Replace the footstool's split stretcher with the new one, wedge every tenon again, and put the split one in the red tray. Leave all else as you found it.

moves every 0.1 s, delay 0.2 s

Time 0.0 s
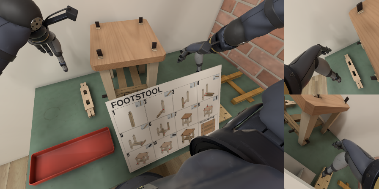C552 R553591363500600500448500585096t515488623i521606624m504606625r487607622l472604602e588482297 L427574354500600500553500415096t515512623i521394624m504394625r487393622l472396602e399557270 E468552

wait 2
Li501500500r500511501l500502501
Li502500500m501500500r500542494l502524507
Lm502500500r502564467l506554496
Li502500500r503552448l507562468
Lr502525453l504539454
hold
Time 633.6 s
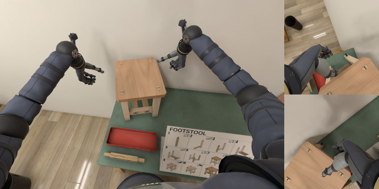C554 R535617392430571511570565529070t515488623i515602625m506543575r490540567l479539562e594585313 L443623379563572529576436492058t515490624i521416625m504417625r488416622l472414610e408586286 E486554

R530511496498496500500r500500499
R542516494498495501500t500513500i500493499
R548519493498494501500t500511500i500492499
R551521492499493500500t500513500i500488500
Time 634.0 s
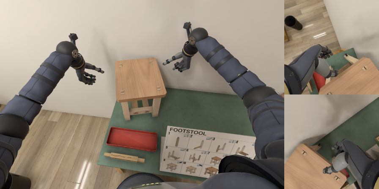C554 R544620390430571507569565530054t515498624i515590626m506543574r490540566l479539560e598585311 L443623379563572529576436492058t515490624i521416625m504417625r488416622l472414610e408586286 E486554

R550522491500492500500t500513500i500488500
R549523490501492500500t500511500i500488500
R548524489502492500500t500510500i500488500
R548525487503491500500t500509500i500488500
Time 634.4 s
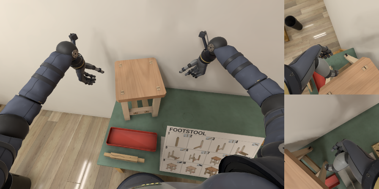C554 R565629387429570499565566537033t515513624i515578625m506543574r490540566l479539560e608584302 L443623379563572529576436492058t515490624i521416625m504417625r488416622l472414610e408586286 E486554

R548526485503491500500t500509500i500495500
R546527484504491499500t500506500i500498500
R544527483506490499500t501507499i501491498m500500499r500500499l500500499
R543528480507489499500t500502500i500497500m500501500r500501500l500501500e515495479
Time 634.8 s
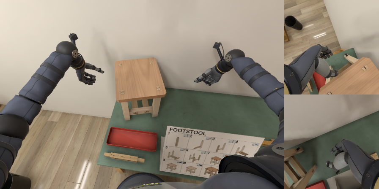C554 R585640381429570492560565548016t515524624i515567625m506543574r490540566l479539560e617583293 L443623379563572529576436492058t515490624i521416625m504417625r488416622l472414610e408586286 E486554

R542528478508489498500t500507498i500493498m500500499l500500499
R541528476510488497500t501517495i502485495m500500498r500501498l500500498
R539528473511488497500t500502500i500499500m500500501r500499500l501500500
R538527470512488497500t501506499i501495499m500500499r500500498l500500499
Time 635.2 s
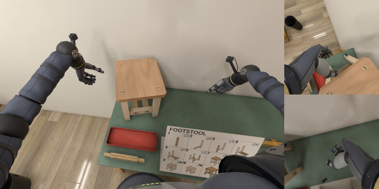C554 R604652372432573489552557563007t515530623i516561624m506544573r490541566l479539559e623581284 L443623379563572529576436492058t515490624i521416625m504417625r488416622l472414610e408586286 E486554

R536526467513488496500t499491503i498512503m500500502r500500502l500500502
R535523464514488495500r500500501l500500501
R534519461515489494500t499493502
R533514458515492493500
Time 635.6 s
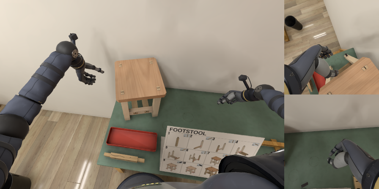C554 R622665357439579492540539583006t515532624i516562624m506544574r490540566l478539559e628582270 L443623379563572529576436492058t515490624i521416625m504417625r488416622l472414610e408586286 E486554

R532510455516495491500
R531505453517497490500
R529502450516499490500
R526501449515500490500
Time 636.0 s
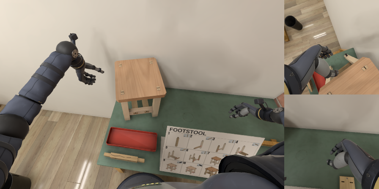C554 R634670341448585504536517592010t515529625i515565625m506544575r490540566l479539559e629584255 L443623379563572529576436492058t515490624i521416625m504417625r488416622l472414610e408586286 E486554

R522502447513499490500
R515507446510498490500e473519452
R509513446507496491500e473516461
R501519450503494492500e476514472
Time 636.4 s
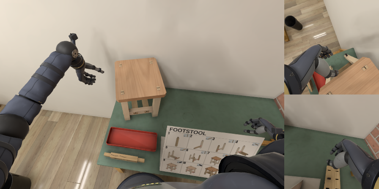C554 R646670320462590522536492593011t515529625i515565625m506544575r490540566l479539559e622591231 L443623379563572529576436492058t515490624i521416625m504417625r488416622l472414610e408586287 E486554

R496524455498492493500
R492526464495491494500 L500500500
R491524472494492495500
R491521479494493496500
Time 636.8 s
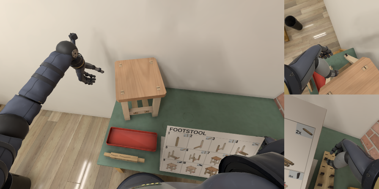C554 R647678300471593521526486596011t515529625i515565625m506544575r490540566l479539559e612596218 L443623379563572530576436492058t515490624i521416625m504417625r488416622l472414610e408586287 E486554

R492517484494494496500
R495510492
hold
hold
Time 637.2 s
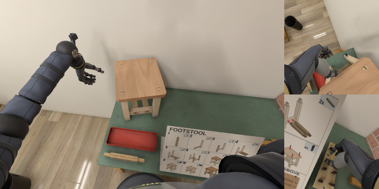C554 R644687291475596511516493599011t515529625i515565625m506544575r490540566l479539559e610597216 L443623379563572529576436492058t515490624i521416625m504417625r488416622l472414610e408586286 E486554

hold
R500508500
R500517500500500499500
R500519500
R500514500
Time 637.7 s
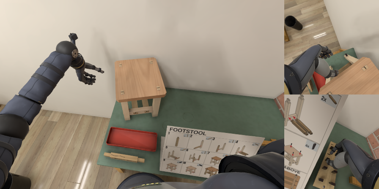C554 R644688291475596511516493599011t515529625i515565625m506544575r490540566l479539559e610598216 L443623379563572529576436492058t515490624i521416625m504417625r488416622l472414610e408586287 E486554

R500508500
hold
hold
hold
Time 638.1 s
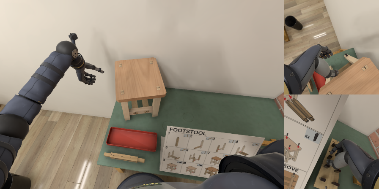C554 R644694291476596511516493599011t515529625i515565625m506544575r490540566l479539559e608603220 L443623379563572529576436492058t515490624i521416625m504417625r488416622l472414610e408586286 E486554

Rt500507500i500497501
hold
Ri500496500
Rt500506500i501493500
Rt500505500i501493500
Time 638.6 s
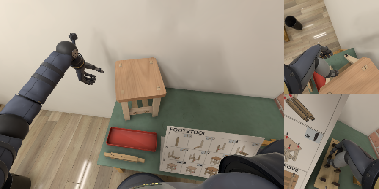C554 R644694291476597511516493599005t515533625i515563626m506544575r490540566l479539559e608603220 L443623379563572529576436492058t515490624i521416625m504417625r488416622l472414610e408586286 E486554

Rt500505500i501494500
Rt500506499i501493499
Rt501505498i501495498m500500499
Rt501509496i502491496m500500497r500500498l500500498
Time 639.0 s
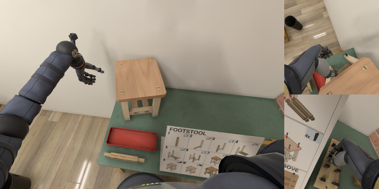C554 R644694291476597511516493599000t515538625i516557626m506544575r490540566l479539559e608603220 L443623379563572529576436492058t515490624i521416625m504417625r488416622l472414610e408586287 E486554

Rt501511496i502489496r500500497l501500497
Rm500500497
Rm500500497r500500497l501501497
Rm500500497r500500497
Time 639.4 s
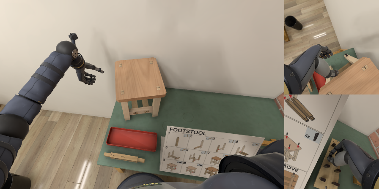C554 R644694291476597511516493599000t515539624i517556626m506544572r490540564l479539558e608603220 L443623379563572529576436492058t515490624i521416625m504417625r488416622l472414610e408586286 E486554

hold
Rm500500497r500500497l500500498
R500495500
R499486500t501509497i501491497m500500497r500501497l500500498
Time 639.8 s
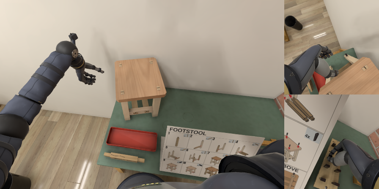C554 R644694291476597511516493599000t515539624i517556626m506544569r490540561l479540555e608603220 L443623379563572529576436492058t515490624i521416625m504417625r488416622l472414610e408586286 E486554

R500477501m500500497l500501498e508483486
R501472501501499500500m500500497r500501498e511480486
R503473509502497502500t501508497m500501498r500501498
R507477522503495504500
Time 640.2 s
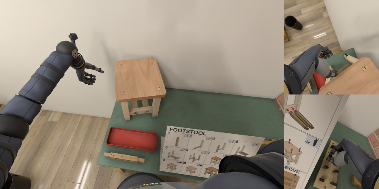C554 R644689291476597511516493599000t515539624i516556626m506544566r490541558l479540553e609599217 L443623379563572529576436492058t515490624i521416625m504417625r488416622l472414610e408586286 E486554

R508478535505493505500i501492497m500501499r499501499l500501499
R504478542505492505500r499501500
R497478543504492505500
R490478542504492505500
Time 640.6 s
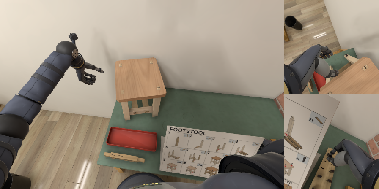C554 R646677302470594514508488599000t515539624i516555626m507545563r490542556l478542551e616596224 L443623379563572530576436492058t515490624i521416625m504417625r488416622l472414610e408586287 E486554

R485479541503493505500e511497526
R481479541502493505500e510496525
R478481540502493504500e508497523
R475482538502493504500e506498522
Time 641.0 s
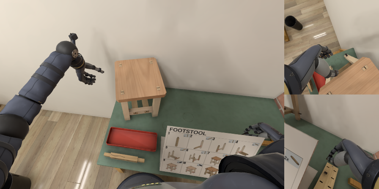C554 R642668320462591514498484599000t515539624i516555626m507545563r490542556l478542551e621595235 L443623379563572530576436492058t515490624i521416625m504417625r488416622l472414610e408586287 E486554

R473482536501494504500e505497521
R471481535501494503500e505497522
R469482534500494503500
R467483533500494503500
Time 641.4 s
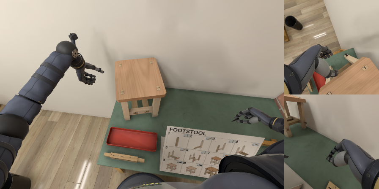C554 R632661334456589512490481598000t515539624i516555626m507545563r490542556l478542551e623594242 L443623379563572530576436492058t515490624i521416625m504417625r488416622l472414610e408586286 E486554

R466483533500494503500
R466483532499494503500
R465482530498494503500
R464482529498494502500e502494526
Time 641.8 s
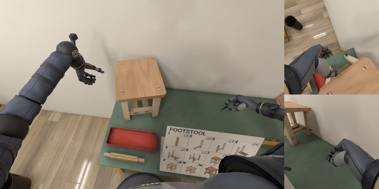C554 R618654349451587508482481596000t515539624i516555626m507545563r490542556l478542551e624593252 L443623379563572530576436492058t515490624i521416625m504417625r488416622l472414610e408586286 E486554

R463482527498494502500e501494527
R462481526498494502500
R461481526497493502500
R461481525497493502500
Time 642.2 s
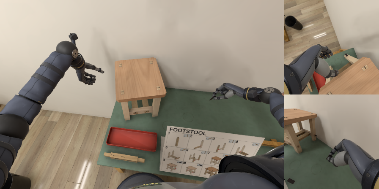C554 R602646361448585500474483595000t515539624i516555626m507545563r490542556l478542551e624591263 L443623379563572529576436492058t515490624i521416625m504417625r488416622l472414610e408586286 E486554

R461481524497494502500
R460481523496495501500
R459481522496496500500
R459481522497497500500
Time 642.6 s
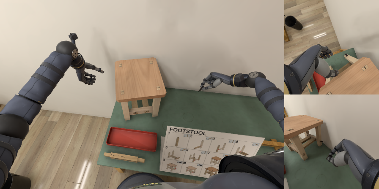C554 R586638371446583491465487593000t515539624i516555626m507545563r490542556l478542551e621590276 L443623379563572530576436492058t515490624i521416625m504417625r488416622l472414610e408586286 E486554

R459481522497498499500
R459482522497499499500
R459482522498500498500
R458483523499501497500t502508498l500500501
